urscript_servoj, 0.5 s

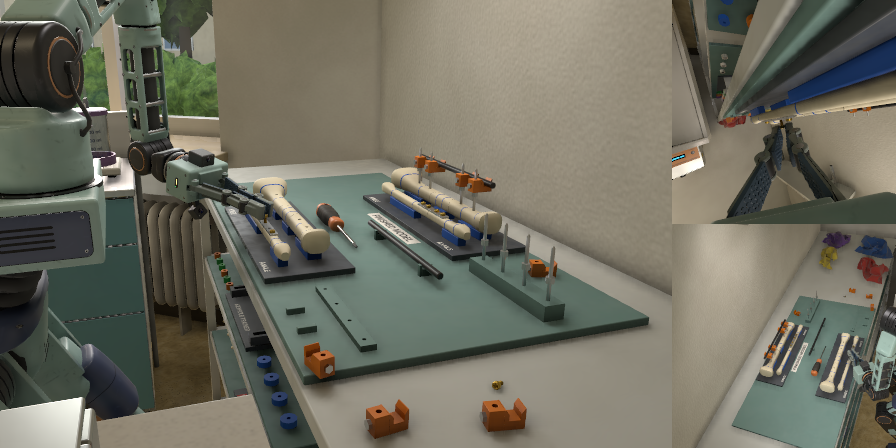R joints -64 58 2 117 -58 82 -4, 340 132 82, 55 -81 -21, 83 56 0, 8. Torso joints 347. Base. Camera 130 -842 357, 32 90 -29, 94 -34 0
servoj([-1.1227, 1.0053, 0.0404, 2.0402, -1.0168, 1.4377, -0.0646])
rq_move(240)
set_torso([0.347])
set_base([0.000, 0.000, 0.0000])

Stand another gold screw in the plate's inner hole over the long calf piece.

servoj([-1.1229, 1.0134, 0.0402, 2.0363, -1.0178, 1.4348, -0.0609])
rq_move(244)
